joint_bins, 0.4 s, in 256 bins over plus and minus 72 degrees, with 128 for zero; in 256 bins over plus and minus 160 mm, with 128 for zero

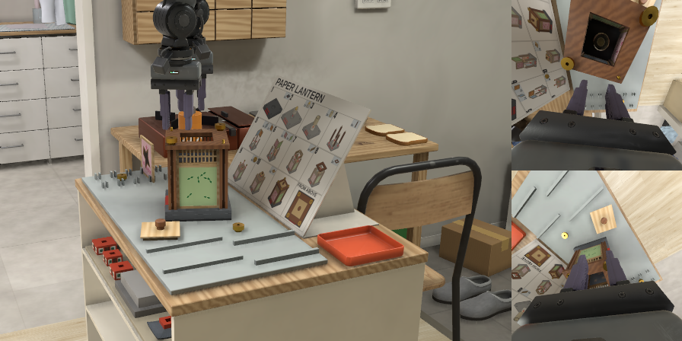R joints 79 14 -113 113 -70 -20 125, 304 -42 1000, 0 0 -100, -88 47 0, 35. L joints 89 22 -123 106 -57 -10 -112, 393 111 998, 0 0 -100, -97 23 -1, 35. Torso joints 779. Base. Camera -182 -1397 1362, 42 85 -31, 90 -44 2

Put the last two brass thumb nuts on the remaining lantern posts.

128 134 119 123 140 127 60 94 119 148 133 149 120 111 214 95 127 128 128 128
